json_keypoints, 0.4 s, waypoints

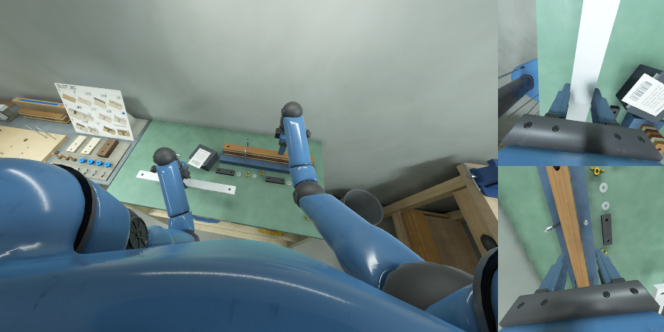R 615 -64 189, -1 0 -100, -100 0 1, 54. L 383 375 117, 2 -1 -100, 100 -1 2, 40. Base. Camera 97 12 854, 50 9 -86, 17 -99 0
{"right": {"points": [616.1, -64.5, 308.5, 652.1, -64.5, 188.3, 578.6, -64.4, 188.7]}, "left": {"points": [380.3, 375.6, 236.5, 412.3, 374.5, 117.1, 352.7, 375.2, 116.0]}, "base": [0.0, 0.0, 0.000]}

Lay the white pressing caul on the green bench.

{"right": {"points": [631.6, -8.7, 270.6, 668.1, -8.3, 150.5, 594.5, -8.1, 150.7]}, "left": {"points": [310.0, 485.2, 179.2, 334.7, 485.1, 59.2, 285.0, 485.2, 59.3]}, "base": [0.1, 0.1, 0.000]}
